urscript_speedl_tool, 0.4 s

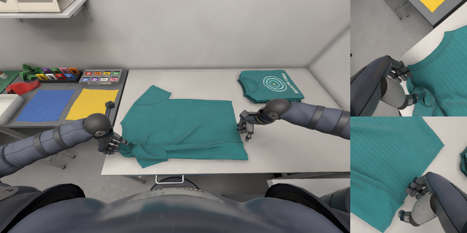R 335 580 255, 3 88 -46, -7 47 88, 41, tips 15 19 125, 21 75 125, 4 75 125, -12 75 122, -28 78 109. L -249 575 207, 44 90 -1, 90 -44 -3, 38, tips 15 -20 125, 21 -73 126, 4 -74 126, -13 -74 122, -27 -76 110. Base. Head 0 58. Camera 1473, 0 85 53, 100 0 0

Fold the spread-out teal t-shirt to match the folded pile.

speedl(in_tool([-0.009, 0.010, -0.076, 0.00, 0.00, 0.00]), a=5) # right
rq_move(139) # right
set_thumb([0.000, 0.000, 0.000]) # right
set_index([0.000, 0.000, 0.000]) # right
set_middle([0.000, 0.000, 0.000]) # right
set_ring([0.000, 0.000, 0.000]) # right
set_little([0.000, 0.000, 0.000]) # right
speedl(in_tool([-0.009, 0.017, -0.061, 0.00, 0.00, 0.00]), a=5) # left
rq_move(140) # left
set_thumb([0.000, 0.000, 0.000]) # left
set_index([0.000, 0.000, 0.000]) # left
set_middle([0.000, 0.000, 0.000]) # left
set_ring([0.000, 0.000, 0.000]) # left
set_little([0.000, 0.000, 0.000]) # left
set_base([0.000, 0.000, 0.000])
set_head([0.00, 0.00])
